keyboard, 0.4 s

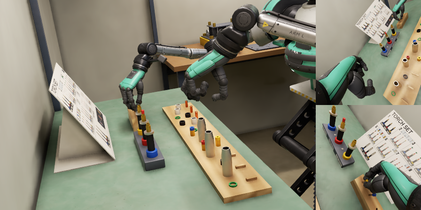R -139 449 1325, 0 100 -1, -74 0 -67, 1, tips 15 38 125, 24 54 126, 7 53 126, -10 41 62, -21 39 56. L 79 299 852, 1 100 0, 95 0 -32, 16, tips 17 -25 106, 17 -69 107, 6 -44 74, -10 -40 66, -22 -39 60. Base. Camera 519, -4 32 95, 99 12 0

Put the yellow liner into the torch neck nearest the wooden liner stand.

R> r18 x1 L> x1
